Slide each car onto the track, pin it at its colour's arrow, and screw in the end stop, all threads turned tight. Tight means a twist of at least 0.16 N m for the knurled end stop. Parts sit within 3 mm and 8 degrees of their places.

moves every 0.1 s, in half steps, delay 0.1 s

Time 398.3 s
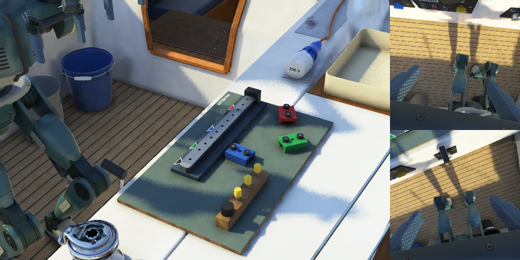C536 R418654547501600500436500423110e344616545 L446665623500600501436500423110e433622696

hold
B502500496
B508499486
B517499472
B526498459
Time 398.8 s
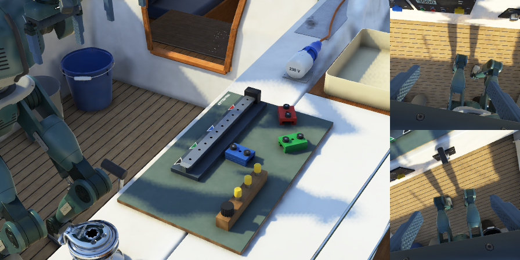C536 R417654544501600500434500425110e344616544 L447665620500600500434500425110e435622694

B533497447
B538496437
B542495430
B546494425
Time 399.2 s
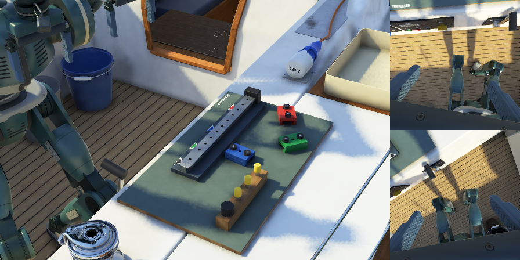C536 R411654522501600500423500437110e340616535 L453665592500600501423500436110e452622671

B546494424
B545494425
B543495429
B539496435
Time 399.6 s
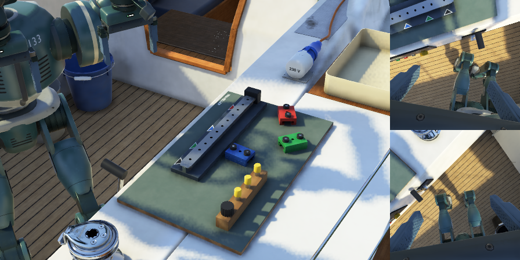C536 R398654495501600500411500455110e331616523 L454665554500600501411500455110e471622631

B533496444
B527497455
B520498468
B511499482
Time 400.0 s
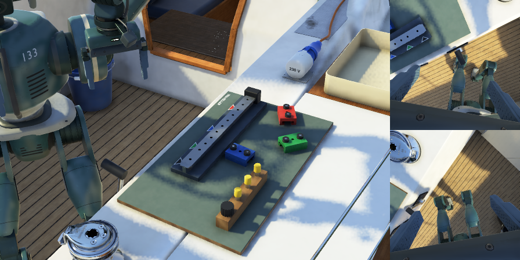C536 R385654478501600500405501470110e323616516 L450665527500600501405501469110e478622598

hold
hold
hold
hold
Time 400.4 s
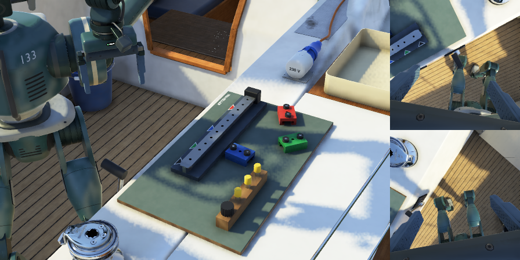C536 R383654476501600499404500471110e321616515 L449665525500600501404500471110e479622592

hold
hold
L517508510500502500460
L536516522500502500460
L558526536500504500460
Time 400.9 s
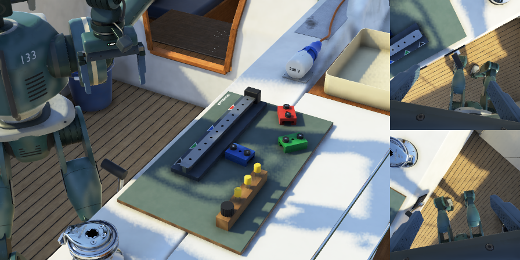C536 R383654476501600499404500471110e321616515 L450666525500600501404501472110e480622593

L574532546500506500463
L584538552500508500500
L588540553500508500500
L591540555502508500500
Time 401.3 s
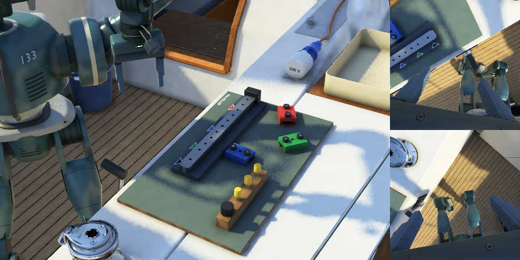C536 R383654476501600499404500471110e321616515 L465672534500600500403500475074e490634603

L591540557501506498500e531586554
L589540557501506498500e519580555
L587538556501508498500e520594541
L572534545502508500500e513578530
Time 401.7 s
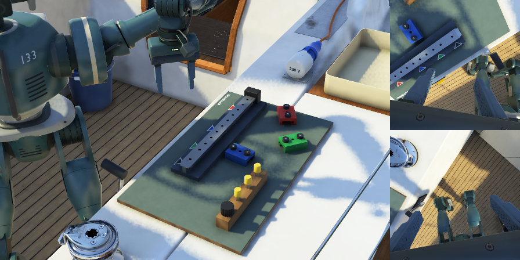C536 R383654476501600499404500471110e321616515 L484681545500600500402500480064e497654614

L557526534e498536533
L550520531501504498500e482494545
L560524537501504498500e467464559
L575532548501506498500e452442567
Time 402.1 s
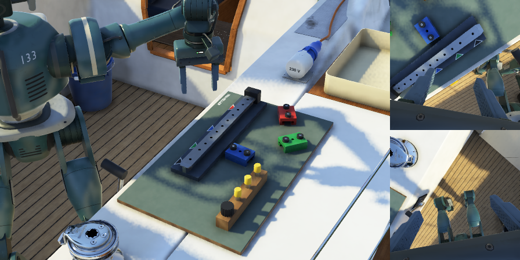C536 R383654476501600500404500471110e321616515 L497687553500600500401500485064e497663621

L587536556500506498500e452446556
L591538557500508498500e466472541
L591540557500508500500
L589540555500508500500
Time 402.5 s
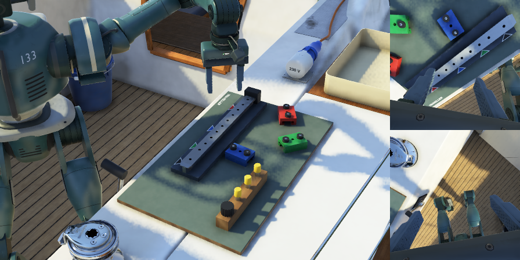C536 R383654476501600500404500471110e321616515 L514694564500600500401500490064e489654633

L589540555501508498500
L589538555501508498500
L591540555500508498500
L588540553500508500500
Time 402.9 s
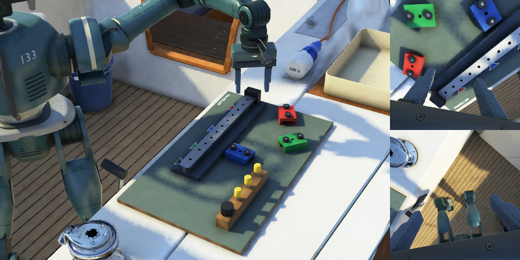C536 R383654476501600499404500471110e321616515 L533703576500600500400500495064e488656635

L586540552502508500500
L581542549502506500500
L567540540500504498500
L545536525500504498500
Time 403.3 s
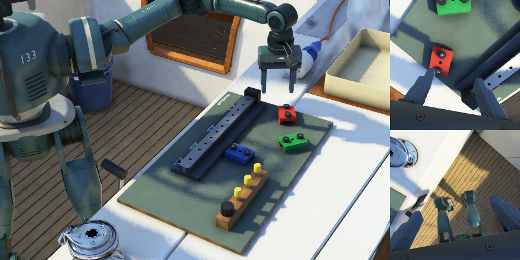C536 R383654476501600499404500471110e321616515 L551711587500600500400500501064e491660632

L523524511
L509512502
hold
L500500500
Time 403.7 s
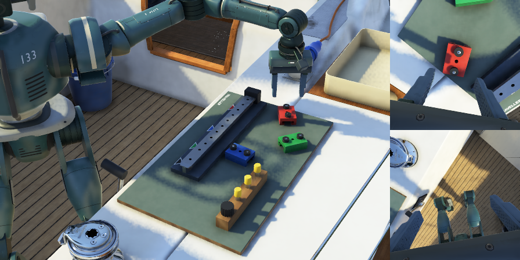C536 R383654476501600499404500471110e321616515 L558717590500600499400500502064e493662629

hold
L500506498
L500518492
L501534485
L500550482
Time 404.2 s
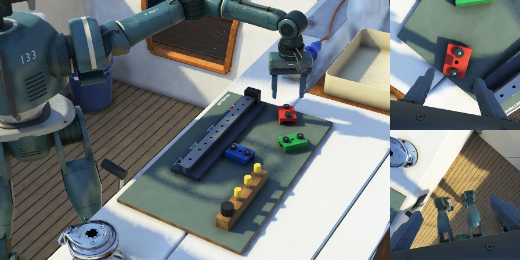C536 R383654476501600499404500471110e321616515 L558718590500600499400500502064e494662629

L500556484500498500500
L500550492
L500542498
L498532500
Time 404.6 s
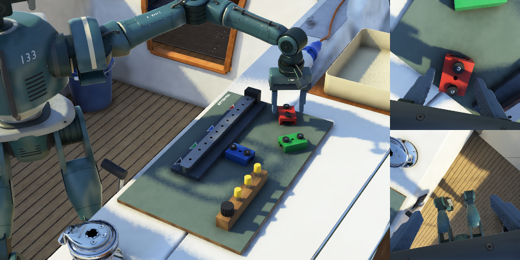C536 R383654476501600499404500471110e321616515 L558729587500600500400500501064e495665627

L500520500
L500508500
L500502502
hold
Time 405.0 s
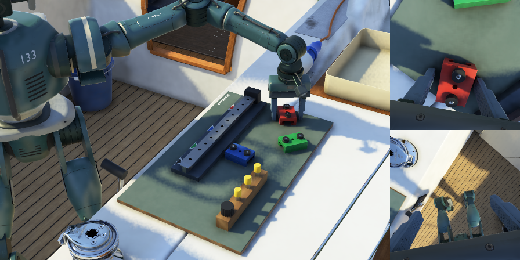C536 R383654476501600499404500471110e321616515 L558734587500600499400500501064e495666627

L500500502500500500471
L500500500
hold
hold
